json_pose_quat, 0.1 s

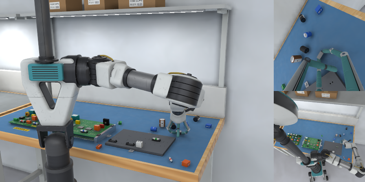R 332 -552 25, 62 -7 -78, -77 9 -63, 51, tips 0 53 154, 20 9 201, -19 9 201. Base. Camera -1045 -452 599, 97 9 -25, 8 -100 -2
{"arm": {"position": [0.332, -0.552, 0.025], "rotation": [0.222, -0.626, 0.706, -0.248], "gripper": 0.051, "thumb": [0.000, 0.053, 0.154], "index": [0.020, 0.009, 0.201], "middle": [-0.019, 0.009, 0.201]}, "base": [0.000, 0.000, 0.000]}

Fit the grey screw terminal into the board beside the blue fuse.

{"arm": {"position": [0.333, -0.553, 0.024], "rotation": [0.154, -0.646, 0.728, -0.173], "gripper": 0.036, "index": [0.013, 0.008, 0.200], "middle": [-0.013, 0.008, 0.199]}}
